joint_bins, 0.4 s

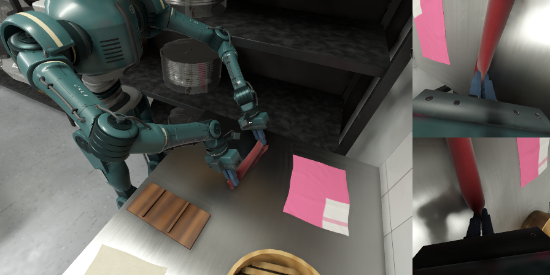R joints 75 20 -109 84 -139 64 6, 560 -91 883, 53 -10 -84, 83 -15 54, 5. L joints 66 31 -94 79 43 -50 146, 599 146 881, 53 -8 -85, -83 15 -53, 4. Torso joints 499. Base. Camera 646 -554 1522, -28 67 -69, 91 41 3

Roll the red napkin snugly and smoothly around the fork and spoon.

130 124 142 100 202 129 69 0 140 109 129 92 201 95 74 1 128 128 128 128
